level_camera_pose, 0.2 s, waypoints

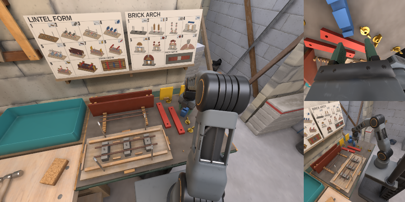R 207 566 512, -1 100 0, 75 1 -67, 52. Base. Head -12 44. Camera 677, 0 69 72, 100 0 0
R552641378499600500575501433052 B500500500 E500500

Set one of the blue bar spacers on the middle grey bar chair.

R556643389500600501578501438052 E502499
